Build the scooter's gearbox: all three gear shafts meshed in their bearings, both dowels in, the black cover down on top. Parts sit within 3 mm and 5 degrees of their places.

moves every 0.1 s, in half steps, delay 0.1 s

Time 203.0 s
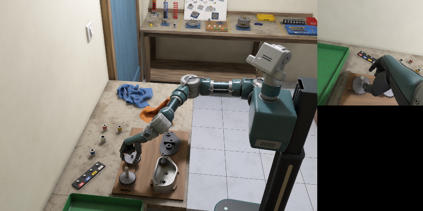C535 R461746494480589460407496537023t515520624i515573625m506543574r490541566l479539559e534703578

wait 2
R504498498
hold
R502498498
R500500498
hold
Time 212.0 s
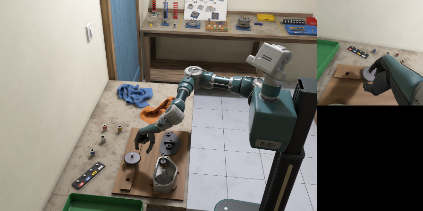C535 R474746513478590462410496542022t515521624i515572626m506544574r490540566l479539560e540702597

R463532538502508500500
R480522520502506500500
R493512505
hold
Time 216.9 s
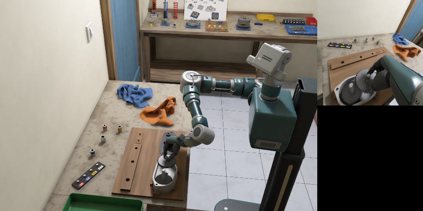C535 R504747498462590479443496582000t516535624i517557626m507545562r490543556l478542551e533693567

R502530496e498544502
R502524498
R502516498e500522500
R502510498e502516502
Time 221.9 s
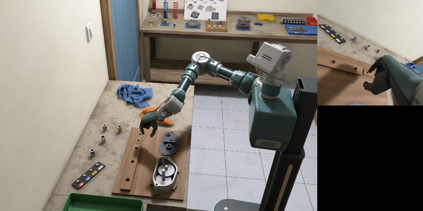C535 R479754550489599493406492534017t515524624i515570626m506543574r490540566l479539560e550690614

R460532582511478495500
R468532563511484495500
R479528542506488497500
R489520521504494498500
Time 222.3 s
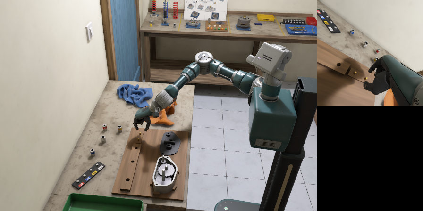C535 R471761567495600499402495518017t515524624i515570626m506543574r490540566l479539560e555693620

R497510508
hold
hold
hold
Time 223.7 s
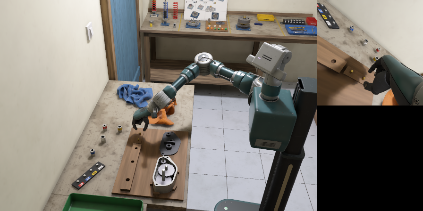C535 R469765570495600501401495516016t515525624i515568625m506543574r490540566l479539560e555694620

R498524498500500498500t500504500i500497500m500500501
R500522496t500501500m500501500
R500516496t501506498i501493498m500500497r500500498l500501498
R500508498t500503500i500497500m499500500r500499500l499500500
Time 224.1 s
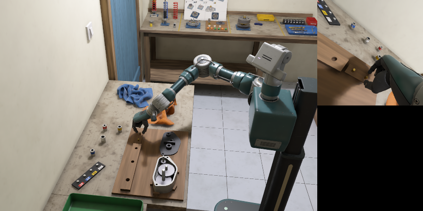C535 R469770569497600501401497516009t515529624i515564625m506543574r490541566l479539560e554697619

R502504498t500502501i500498501m500500501r500500501
R502502498i500499501l500500501
Rt499504500i500496500
Rt499505500i500495500
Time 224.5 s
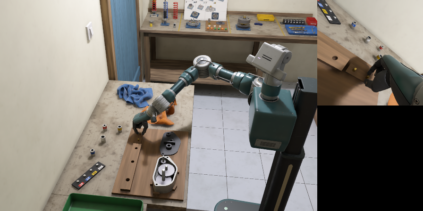C535 R469771569496600501401496516005t515532624i516560625m506544574r490540566l478539560e554698619

Rt500501500i501495500
Ri501495500
hold
Rt500507498i500496498r500500499
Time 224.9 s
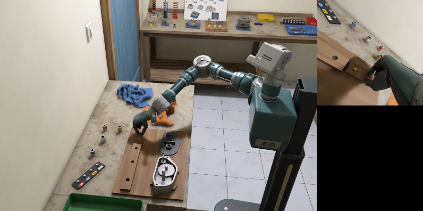C535 R469771569496600501401496516001t515533625i516555626m506544574r490541566l479539560e554698619

Rt501511497i501494497m500500497r500500497l500500498
Rt501512497
R500490498t501512497i501493498m500500497r500500497l501500497
R498476498500498502500t501513496i501492497m500500497r500500497
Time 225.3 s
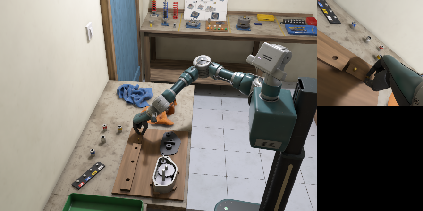C535 R469771569497600501401496516000t515534625i517554625m506544572r490541564l478539558e554698619

R502462482500496502500i502489496m500500497l501501498
R509454461500492500500i502487495m500500497r500500497l500501498
R516452431500488500500t501508498i502489496m500500497l500500498
R523458410500486500500t501505499i501493498m500500497r500500497l500500498
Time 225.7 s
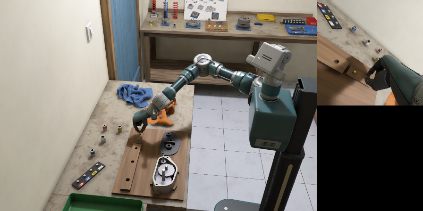C535 R469766568496600500401496514000t515537624i516555626m506544569r490540561l479540556e554695618

R527464394500484500500t501504499i501494498r499501498l500501498
R529468391502480500500l500501499
R529472389500478500500t501506498r500501500
R529478389500476500500m500500501r500501501l500500501
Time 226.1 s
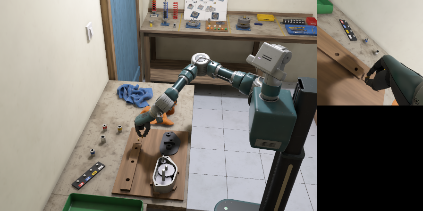C535 R474757547496600500400496501000t515535625i516554625m506544566r490541558l478541553e549691612

R530482387500474500500e468486444
R528484384500472500500
R530484385500472500500
R530488387500474500500
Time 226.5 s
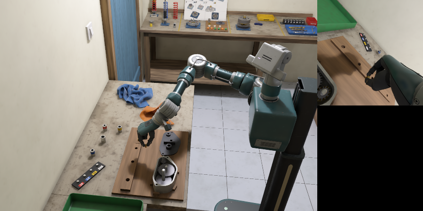C535 R479753524496600500401496484000t515536624i516555626m506544566r490542559l478541554e543688601

R530490387500474500500
R528494386500476500500
R530496387500478500500
R530500387498480500500
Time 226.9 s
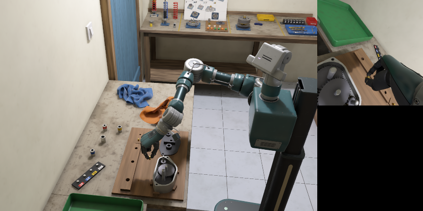C535 R485751502496600499406496466000t515536624i516555626m506544566r490542559l478541554e537687587

R529506393498482500500
R525512404500486500500e486532430
R521518426500490502500e490550448
R514522451500492502500e494562469
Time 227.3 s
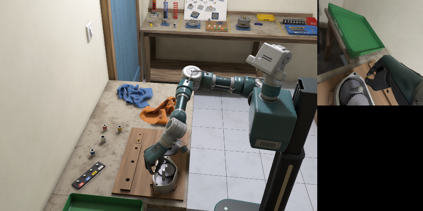C535 R489752483497600498411496455000t515536624i516555626m506544566r490542559l478541554e533690572

R507520477e496548485
R503510492498498500500e499526494
R502502498e500508502
Re500502500
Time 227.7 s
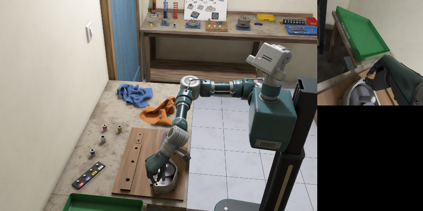C535 R491756474496600499413496451000t515536624i516555626m506544566r490542559l478541554e533699567

hold
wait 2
R502500502
R502502502
hold
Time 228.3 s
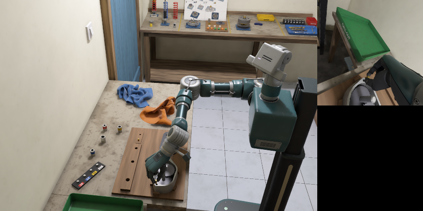C535 R491756474496600498413496451000t515536624i516555626m506544566r490542559l478541554e533699568

R502500500
hold
hold
R504504500504500498500e500508498
R508508503507500495500e500520496
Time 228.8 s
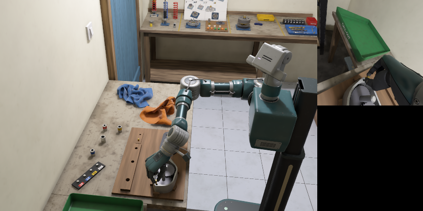C535 R491756474496600498413496451000t515536624i516555626m506544566r490542559l478541554e533699568

R508510501e500522496
R504508500e500524496
R502508498
R500506500t501505499
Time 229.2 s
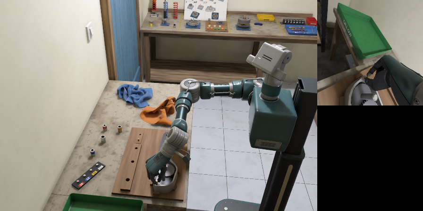C535 R492758474499600501413499451000t515536624i516555626m506544566r490542559l478541554e533703567

R502506500
R502506500
hold
hold
Rt500503499i500497499
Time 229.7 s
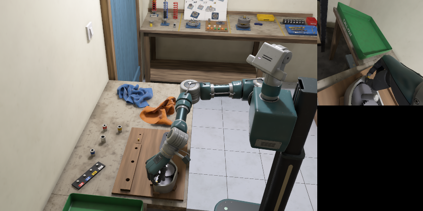C535 R492759474499600500413499451000t515536625i516554625m506544566r490542559l478541554e533704567

R502504498t499500500i500501500
Rt500499500
R502502500t500498500i500502500
Rt501498500i500502500
Rt500497500i499503500
Rt500497500i499506500m500500502r500500502l500500502
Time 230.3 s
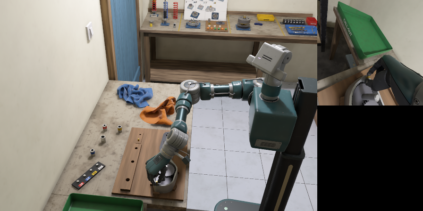C535 R492760474499600501413499451002t515533625i516557625m506544567r490542559l478541554e533705567

Rm500499505r500499505
Rm500499505
R502496498i499502500r500498503l500500502
R502480500t500494500i499507500m500500502r500500502
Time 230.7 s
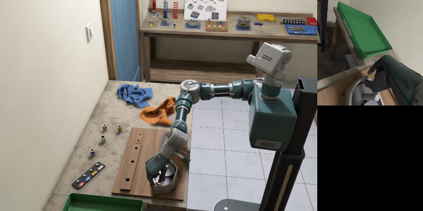C535 R492760474499600501413499451007t515531625i515562625m507543570r490541562l478541556e533705567

R502460502500502500500i500507500m500500502r500500502
R499438512500506500500l500500501
R493426525500510500500
R486428553500512502500l501498502
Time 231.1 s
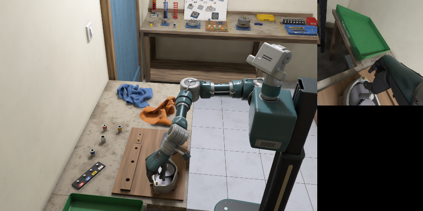C535 R492753475499600500412499453016t515525625i515569625m507543574r490540566l478541557e533701568

R479442576500514502500
R473466593500516500500l501499501
R472484601500518500500
R470500603500520500500
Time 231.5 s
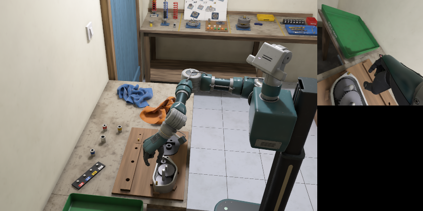C535 R488741489498600500408498461016t515525625i515569625m507543574r490540566l479539559e534694579

R470510603500522502500
R472520601500522502500
R472524601500524502500e523522561
R472528599500524500500
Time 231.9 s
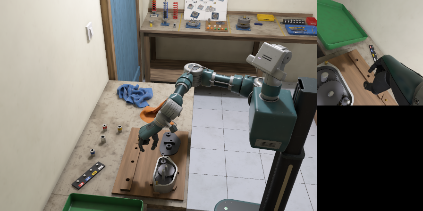C535 R481743510497600500403497475016t515525625i515569625m507543574r490540566l479539559e538695593

R472532597502522500500
R473536595502520500500
R473540595500520502500
R473542595500520502500
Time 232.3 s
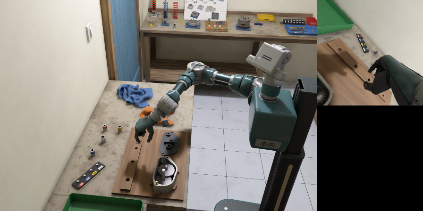C535 R476748528497600501401497489016t515525625i515569625m507543574r490540566l479539559e544699605

R473544591500516500500
R476546584500514500500
R479546572500512500500
R486538551500510502500
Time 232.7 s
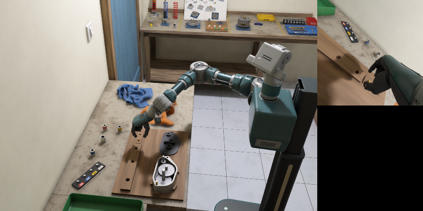C535 R470758549497600500400497503016t515525625i515569625m507543574r490540566l479539559e549703613

R490528531
R496516514
R502506504502502500500
R502500498
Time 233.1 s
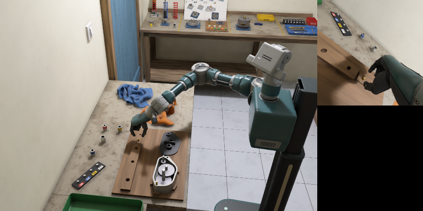C535 R468764557496600500400496507016t515525625i515569625m507543574r490540566l479539559e551707615

hold
hold
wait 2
R500496496
hold
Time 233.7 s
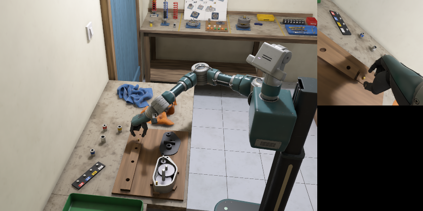C535 R468765557496600501400496508016t515525625i515569625m507543574r490540566l479539559e551707615

hold
R502500498
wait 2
R502508498500498500500t501504500i500495500
R500516498t501505499i500496499
R500524498t500503500i500498500
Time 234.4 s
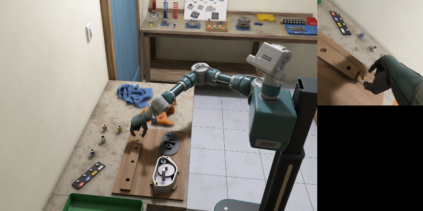C535 R468765557496600501400496507015t515526625i515568626m507543574r490540566l479539559e551707615

R498524498
R500522498t500504499i500496499r500500499
R500516498t500501500i500498500r500499500
R502510498t500504500i500496500r500500501
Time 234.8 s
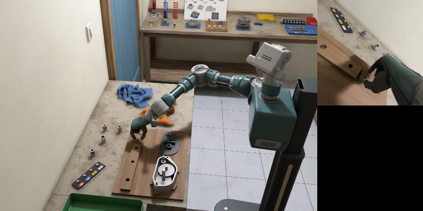C535 R467770557496600501400496507010t515529624i515565625m507543574r490540566l479539559e551709615

hold
R502502498t500504500i500496500
R500500498t500504500i500496500
Rt500499500i500496500
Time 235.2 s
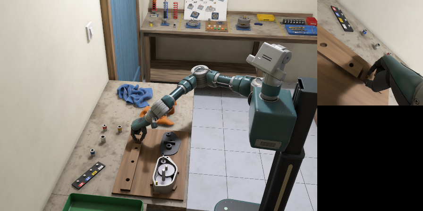C535 R467771557496600501400496507005t515533624i516561625m507543574r490540567l479539559e551710614

Rt500501500i500499500r500500499
Rt501506498i501495498l500500499
Rt501511497i502492497m500500497r500500497l500500497
Rt501513496i502489496r500500497
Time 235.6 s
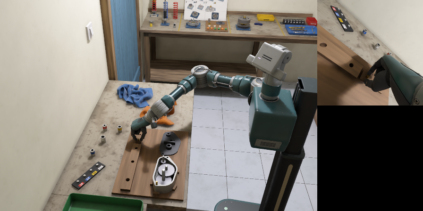C535 R467771557496600501400496507004t515532625i516560625m507543574r490540566l479539559e551710614

Rm500500497r500500497l501501497
Rm500500497r500500497
Rt500511497i501491497r500500498
Rt501505498i500501500m500500501r500500501l500499501
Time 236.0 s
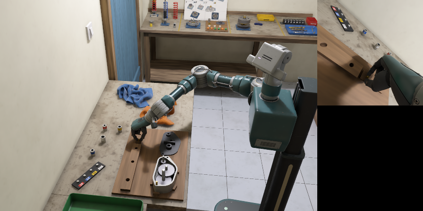C535 R468771557496600501400496507000t515533624i517554624m507543569r490540562l479540555e551710614

Rt500499500i499507502r500500502l501499503
Rt500496500i499509502m500500502r500500502l500498503
Ri499508501m500500502r500500502l500500502
Rt500497500i499506501m499500502r500500502l500500502
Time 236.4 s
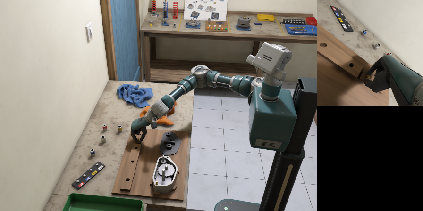C535 R467771557496600501400496507006t515531624i516561625m507543571r490540564l479539558e551710614

Ri499502500m499500502
Rm500500502r500500501l500500501
Ri500499500
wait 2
R502484498t500494500i500505500
R502470498t500493500
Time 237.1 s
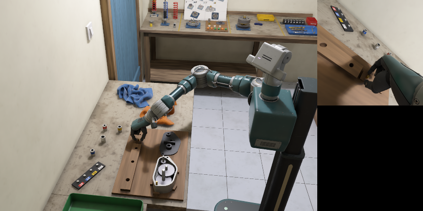C535 R467771557496600501400496507009t515530624i515564626m507543574r490540566l479539560e551710614

R504462498t500495500
R506470497500498500500t500499500
R504482497
R502492498
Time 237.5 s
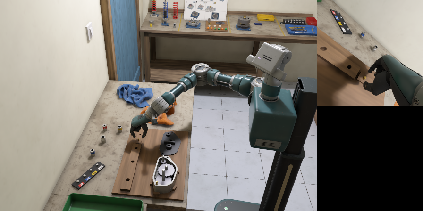C535 R468765557496600501400496507017t515524624i515569626m507543574r490540566l479539560e551707615

hold
hold
R500508498t500505500i500496500
R498516498500502500500i500495499m500500499l500500499
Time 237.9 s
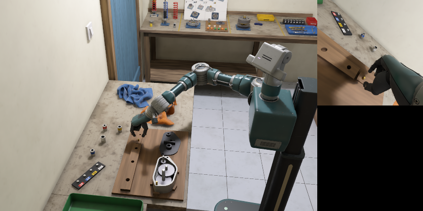C535 R468765557496600501400496506017t515524624i515569626m507543574r490540566l479539560e552707616

R498524498t500501500i500498500m499500500l500501500
R498522498t500501500i500499500l501500500
R500520498t500503499i500496499
R500516498t500501500i500498500
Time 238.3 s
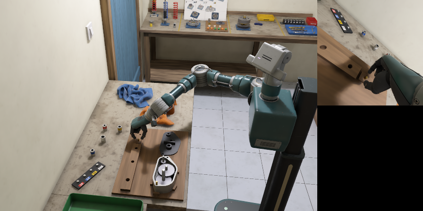C535 R467769557496600500400496507011t515528624i515565625m506543574r490540566l479539559e551709615

R502510498t500504500i500496500
R502504498
Rt500504500i500495500
R500500498t500503500i500496500
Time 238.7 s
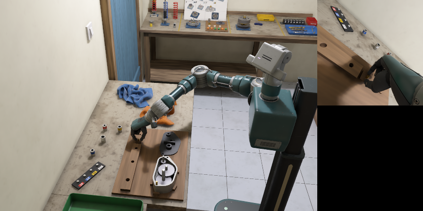C535 R467771557496600500400496507005t515532624i516561625m506543574r490540566l479539559e551710614

Rt500499500i501495500
Rt500502499i500497499
Rt500507498i501494497m501500498r500501498l500500498
Rm501500497r500500497
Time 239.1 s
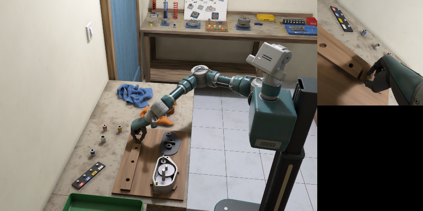C535 R467771557496600500400496507004t515532624i516558625m506543574r490540566l479539559e551710614

Rt501508498i501495498m500500497l500500497
Rt501508498i501496499m500500497r500500497
Rt501509498i501495499m500500497r500500497l500500498
R500494498t501510497i501494498m500500497r500500497l501501498
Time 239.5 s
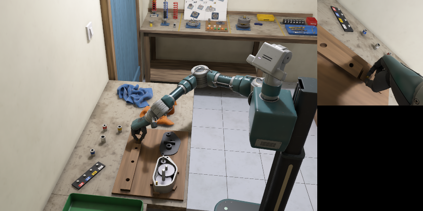C535 R467771557496600500400496507000t515534624i517554624m506544570r491540562l479539556e551710614

R500482496m500500497r500500497l501501498
R508474487t501507498m500500497l500501498
R523472473t501503499i500497499m500500497r499501498l500500498
R540474454t501501500i500498500m500501498l500501499
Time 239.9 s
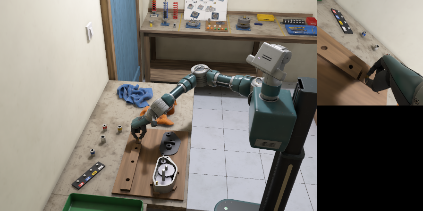C535 R468768556496600500400496507000t515536623i517554624m506544566r491540559l479540553e551709614

R551472442m500501500r499502500l500501500
R561470431t500502500m500500501
R567470425t500503499i500497499r500501501l500500501
R569470424
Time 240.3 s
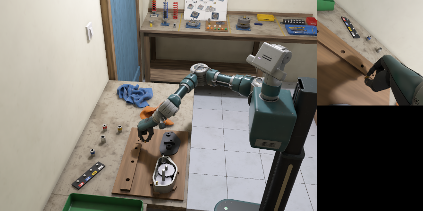C535 R477763546496600500400496507000t515535624i517555625m506544566r490542558l479541553e550706613

R569472424500498500500t500505499i501496499
R570474422t500503500i501497499
R570476422t500504499i501496498
R565482427t500503499
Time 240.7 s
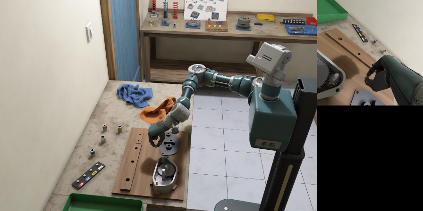C535 R492757529495600500400495506000t515535624i517554625m506544566r490542559l478541554e546704608

R556488436i500497499
R544498451
R532504466
R518508480
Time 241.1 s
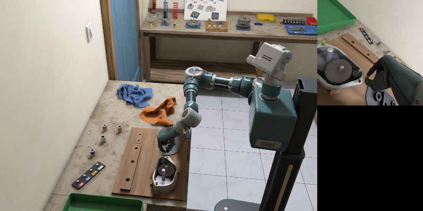C535 R502755517496600500400496506000t515535624i516555625m506544566r490542559l478541554e541704599

R509506489
hold
hold
hold
R502504500490500497500
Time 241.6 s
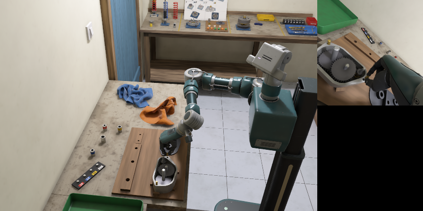C535 R504756516496600500400496506000t515535624i516555625m506544566r490542559l478541554e540704597

R504508502482500496500
R503510504484500496500
R502510500
R500510496
